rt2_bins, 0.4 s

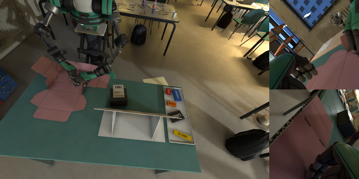R 577 1 798, 38 -1 -92, 5 100 1, 0, tips 13 39 124, 21 46 123, 4 49 125, -13 51 122, -27 53 109. L 680 112 858, 36 -46 -81, -39 72 -58, 47, tips 14 -16 124, 21 -78 126, 4 -78 126, -12 -78 122, -28 -80 109. Base. Camera 1219 448 1557, -62 6 -78, -7 99 13

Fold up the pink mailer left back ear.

0 128 128 128 128 128 128 255 128 127 128 128 129 129 128 128 128 128 128 128 128 128 128 129 90 114 162 146 130 134 128 128 128 128 128 128 128 128 128 128 128 128 128 128 128 128 128 128
